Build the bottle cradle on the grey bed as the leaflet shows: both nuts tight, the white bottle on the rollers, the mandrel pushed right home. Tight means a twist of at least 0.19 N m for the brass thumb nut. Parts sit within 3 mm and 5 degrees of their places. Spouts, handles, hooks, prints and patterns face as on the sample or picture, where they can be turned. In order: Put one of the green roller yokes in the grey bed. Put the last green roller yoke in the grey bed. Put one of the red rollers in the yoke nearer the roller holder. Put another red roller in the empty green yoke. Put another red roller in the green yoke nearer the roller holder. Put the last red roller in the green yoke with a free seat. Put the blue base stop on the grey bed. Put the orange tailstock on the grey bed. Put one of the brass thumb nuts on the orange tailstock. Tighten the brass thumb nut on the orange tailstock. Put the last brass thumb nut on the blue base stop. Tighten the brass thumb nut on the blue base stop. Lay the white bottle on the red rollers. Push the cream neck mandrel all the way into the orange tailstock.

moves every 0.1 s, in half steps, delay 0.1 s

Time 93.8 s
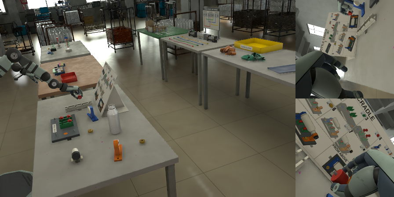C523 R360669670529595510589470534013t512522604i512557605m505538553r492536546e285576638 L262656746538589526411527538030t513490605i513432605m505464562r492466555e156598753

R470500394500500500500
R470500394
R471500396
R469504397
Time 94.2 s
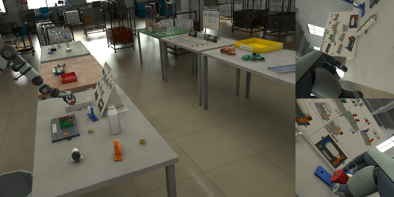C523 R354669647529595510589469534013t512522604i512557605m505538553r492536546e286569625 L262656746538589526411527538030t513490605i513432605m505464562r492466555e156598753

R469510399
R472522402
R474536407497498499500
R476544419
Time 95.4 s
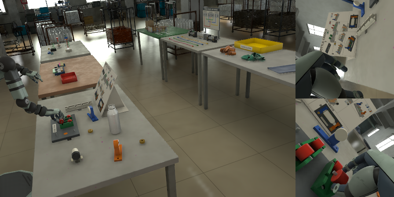C523 R344682611529595510588469535013t512522604i512557605m505538553r492536546e297578591 L262656746538589526411527538030t513490605i513432605m505464562r492466555e156598753

hold
R498496501
hold
R498498501
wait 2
R497500499
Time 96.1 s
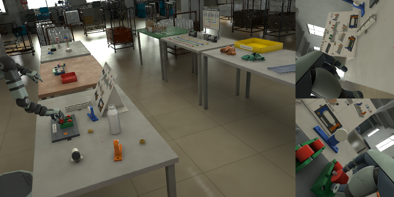C523 R344681612529595510588469535013t512522604i512557605m505538553r492536546e297577592 L262656746538589527411527538030t513490605i513432605m505464562r492466555e156598753

R498502501503500501500
R499504503
R499506503503500503500
R498508501
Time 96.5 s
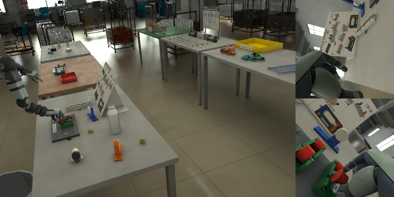C523 R344682612528595511589470535013t512522604i512557605m505538553r492536546e298578592 L262656746538589527411527538030t513490605i513432605m505464562r492466555e156598753

R497508499
R497508499502500499500
R497510499
R497510499
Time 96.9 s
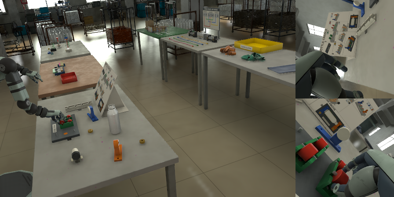C523 R344685612528595512589470534013t512522604i512557605m505538553r492536546e299580591 L262656746538589527411527538030t513490605i513432605m505464562r492466555e156598753

R497508499
R497508499
R497506499
hold
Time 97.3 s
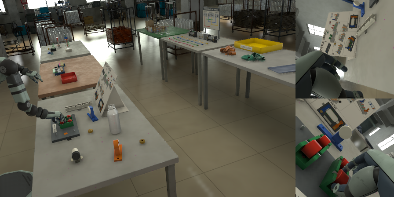C523 R343687612527595512589470534013t512522604i512557605m505538553r492536546e300582590 L262656746538589527411527538030t513490605i513432605m505464562r492466555e156598753

R498500501
hold
R499500498
hold
Rt501507499i501494499
R497498499t499500500i500499500
Rt500499500i500501500
hold
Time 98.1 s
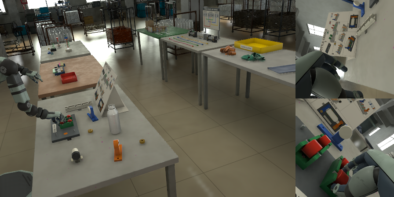C523 R343687612528595512589470534015t511521605i512559605m505538553r492536546e300583590 L262656746538589527411527538030t513490605i513432605m505464562r492466555e156598753

Rt500499500i500501500
Rt500499500
R497496499t500495500i500504500
R498492501t500496500
R500482500t500496500m500500502r500499502
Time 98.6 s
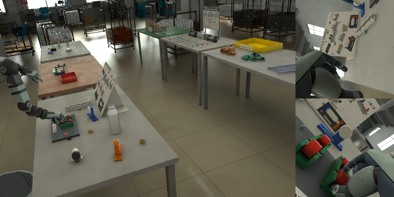C523 R343687612528595512589470534017t511519605i512560605m505538553r492536546e300582590 L262656746538589527411527538030t513490605i513432605m505464562r492466555e156598753

R499474498t501498500m500500505r500499504
R497474499m500498506r500498507
R496478499m500499506r500499506
R497486499m500500505r500499505
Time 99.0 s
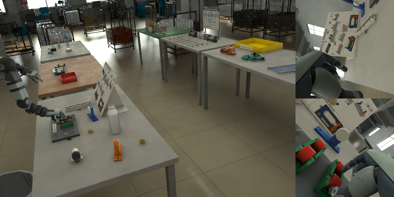C523 R344682612528595512589470535022t512516605i512563605m505537557r492534550e298578591 L262656746538589527411527538030t513490605i513432605m505464562r492466555e156598753

hold
hold
Rm500500501
Rt501500500
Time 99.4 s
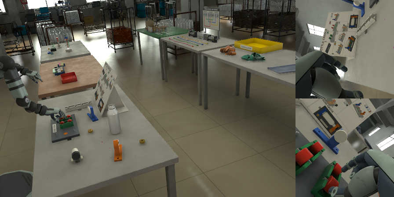C523 R344681612528595512589470534022t512515605i512563605m505537562r492533555e297577592 L262656746538589527411527538030t513490605i513432605m505464562r492466555e156598753

Rt501499500i501502501m500500501
Rt500494501i501508502m499501510
Rt500485501i504517501m499508527
Rt500478500i505518500m499532540
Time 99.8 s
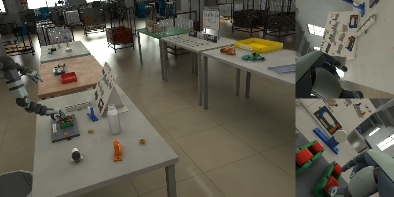C523 R344681612528595512589470534025t513514605i513566606m505536564r492533555e297577592 L262656746538589527411527538030t513490605i513432605m505464562r492466555e156598753

Rt500480498i504515498m500550532
Ri504510497m501540516
Ri503506498m501525502
Ri502503499m501511499
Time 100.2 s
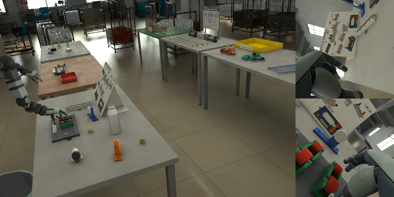C523 R344681612528595512589470534078t512492604i518586605m504579606r492533555e297577592 L262656746538589527411527538030t513490605i513432605m505464562r492466555e156598753

hold
R497492499t500503501i500492501m500494500
R497482499t500506501i500488501m500488500
R498464501t500509501i500487501m500487500
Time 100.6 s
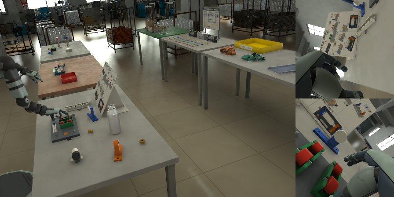C523 R344680612528595512589470534081t512490603i520587604m505588605r492533555e296576592 L262656746538589527411527538030t513490605i513432605m505464562r492466555e156598753

R501446502498500501500t500511500i500489500m500489500
R509438510494500500500t500511500i500494500m500490500
R521440520490500501500t500511500i500495500m500495500
R539454536484498503500t500505500i500495500m500496500
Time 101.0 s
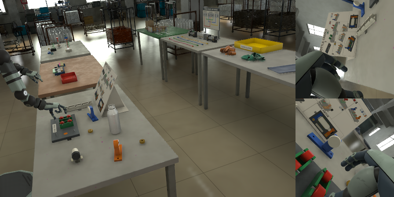C523 R345670613527596510589471535057t512503604i520572605m505572605r492533555e290567597 L262656745538589527411527538030t513490605i513432605m505464562r492466555e156598753

R555472547478498505500t500504500
R568488556472498505500t500501500i500499500m500499500
R574496560470496504500t501506500i500498500m500497500r500500499
R573500563470496504500t500502500i501500500m500499500r500500501
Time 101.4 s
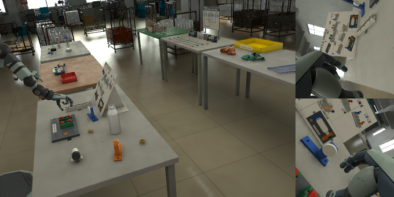C523 R356663623524597495589480541047t512509605i520568605m505569605r492533555e284564617 L262656746538589527411527538030t513490605i513432605m505464562r492466555e156598753

R572502561470498504500t500503500i500497500m500498500r500501500
R569506558472498503500t500499500i500501500m500501500r500500501
R563510551475498502500i500501500
R552516544477498501500i500501500m500501500
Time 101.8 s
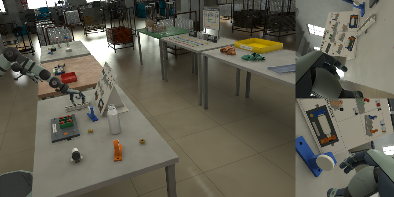C523 R373664636522594473589493546043t512512605i520567605m505567605r492534555e287574633 L262656746538589527411527538030t513490605i513432605m505464562r492466555e156598753

R541518535482498502500
R529516524487498500500
R517512513494498500500
R508506506496498499500
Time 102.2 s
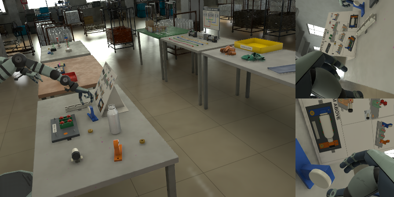C523 R382668644521590461588501548045t513511605i520568605m505568605r492534556e291586640 L262656746538589526411527538030t513490605i513432605m505464562r492466555e156598753

R503500501
R500498500
hold
hold
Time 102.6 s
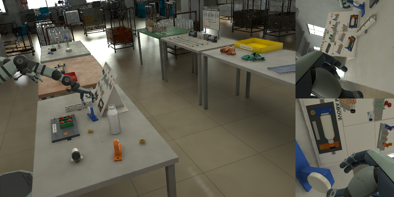C523 R384669645521589459588501548045t513511605i520568605m505568605r492534556e292588641 L262656746538589527411527538030t513490605i513432605m505464562r492466555e155598753

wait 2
R499500496
hold
R499498496
R499498496
hold
